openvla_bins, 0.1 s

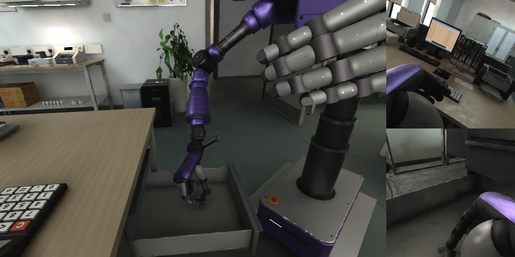R 35 345 895, 37 93 -3, -76 28 -59, 0, tips 30 63 196, 31 95 198, 11 78 113, -17 74 101, -38 72 92. L 198 -134 363, -61 19 77, 73 -26 64, 168, tips 26 18 216, 37 -182 218, 7 -183 219, -22 -184 213, -49 -181 180. Camera 1141, -3 -90 -44

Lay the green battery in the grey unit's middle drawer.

129 134 129 128 128 128 0 128 128 128 128 128 128 128 128 128 128 128 128 128 128 128 128 128 128 128 128 128 255 128 128 128 128 128 128 128 128 128 128 128 128 128 128 128
